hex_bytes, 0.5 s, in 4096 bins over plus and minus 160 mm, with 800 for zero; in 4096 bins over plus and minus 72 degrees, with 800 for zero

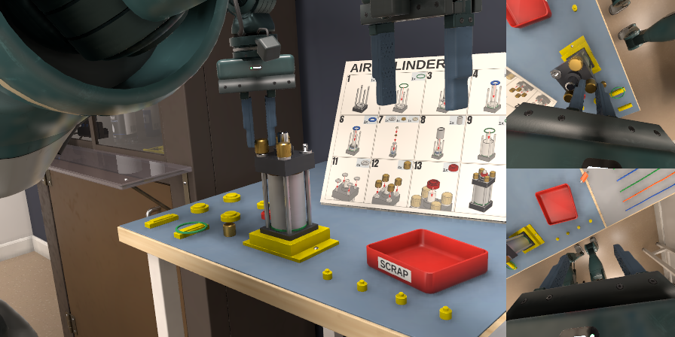R 160 59 530, 1 100 0, 48 0 -88, 82. L 1 135 794, 0 100 0, -100 0 0, 20. Base. Camera 310, -2 22 97, 100 8 0

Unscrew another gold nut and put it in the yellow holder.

8008008008008008004128037FD7FF8088033F6AE8800800800
